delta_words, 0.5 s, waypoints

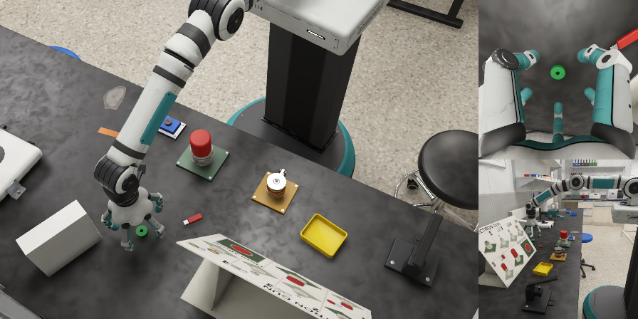R -268 1094 510, 0 100 1, 42 0 -91, 103, tips 0 -59 147, 57 -19 146, 35 48 146, -35 48 147, -57 -18 147. Base. Camera 1153, -1 84 54, 100 1 0

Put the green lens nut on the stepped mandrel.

R down 5 near 1 tipaway 0 close 17t500510500i491503500m494492500r505493500l509503500 B500500500
